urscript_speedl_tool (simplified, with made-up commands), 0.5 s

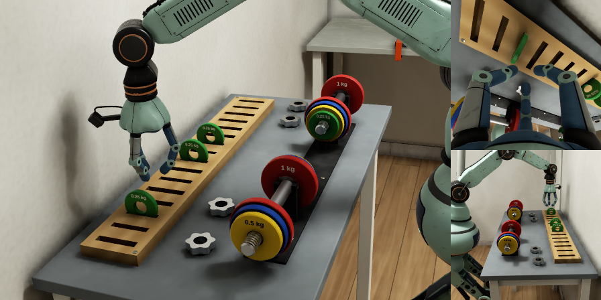R -176 522 1057, 1 100 0, 37 0 93, 31, tips 0 -24 147, 20 12 146, -20 12 146. Base. Camera 635, -3 42 91, 100 6 0

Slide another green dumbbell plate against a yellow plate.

speedl(in_tool([0.026, -0.035, 0.013, 0.00, 0.00, 0.00]), a=5)
rq_move(198)
set_thumb([0.000, 0.000, 0.000])
set_index([0.000, 0.000, 0.000])
set_middle([0.000, 0.000, 0.000])
set_base([0.000, 0.000, 0.000])
